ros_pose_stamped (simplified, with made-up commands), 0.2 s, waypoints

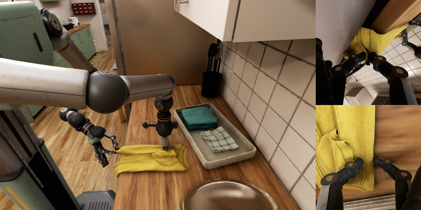R 547 30 932, 0 -3 -100, 1 100 -3, 16, tips 0 -18 145, 23 100 131, 0 16 147, -23 102 129. L 314 18 930, 78 -44 -44, 62 43 66, 0, tips 0 8 146, 23 -85 142, 0 -9 148, -23 -78 145. Base. Camera 524 -529 1524, 0 84 -55, 100 -3 -4
right_pose: {position: {x: 0.5475, y: 0.0297, z: 0.9322}, orientation: {x: -0.006, y: -1.000, z: 0.015, w: 0.002}}
right_gripper: {position: 0.0160}
right_thumb: {thumb_x: 0.0000, thumb_y: -0.0178, thumb_z: 0.1447}
right_index: {index_x: 0.0230, index_y: 0.1004, index_z: 0.1312}
right_middle: {middle_x: 0.0000, middle_y: 0.0160, middle_z: 0.1469}
right_ring: {ring_x: -0.0230, ring_y: 0.1023, ring_z: 0.1295}
left_pose: {position: {x: 0.3144, y: 0.0184, z: 0.9305}, orientation: {x: 0.528, y: 0.666, z: 0.082, w: 0.521}}
left_gripper: {position: 0.0000}
left_thumb: {thumb_x: 0.0000, thumb_y: 0.0084, thumb_z: 0.1464}
left_index: {index_x: 0.0230, index_y: -0.0852, index_z: 0.1422}
left_middle: {middle_x: 0.0000, middle_y: -0.0090, middle_z: 0.1482}
left_ring: {ring_x: -0.0230, ring_y: -0.0777, ring_z: 0.1454}
base: {forward: 0.0000, left: 0.0000, turn_left: 0.000}

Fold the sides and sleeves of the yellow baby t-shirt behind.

right_pose: {position: {x: 0.5476, y: 0.0268, z: 0.9318}, orientation: {x: -0.006, y: -1.000, z: 0.014, w: 0.002}}
right_gripper: {position: 0.0257}
right_thumb: {thumb_x: 0.0000, thumb_y: -0.0256, thumb_z: 0.1457}
right_index: {index_x: 0.0230, index_y: 0.1029, index_z: 0.1288}
right_middle: {middle_x: 0.0000, middle_y: 0.0188, middle_z: 0.1468}
right_ring: {ring_x: -0.0230, ring_y: 0.1030, ring_z: 0.1290}
left_pose: {position: {x: 0.3144, y: 0.0183, z: 0.9305}, orientation: {x: 0.528, y: 0.666, z: 0.082, w: 0.521}}
left_thumb: {thumb_x: 0.0000, thumb_y: -0.0024, thumb_z: 0.1418}
left_index: {index_x: 0.0230, index_y: -0.0857, index_z: 0.1420}
left_middle: {middle_x: 0.0000, middle_y: 0.0056, middle_z: 0.1416}
left_ring: {ring_x: -0.0230, ring_y: -0.0774, ring_z: 0.1456}
base: {forward: -0.0002, left: 0.0000, turn_left: 0.000}
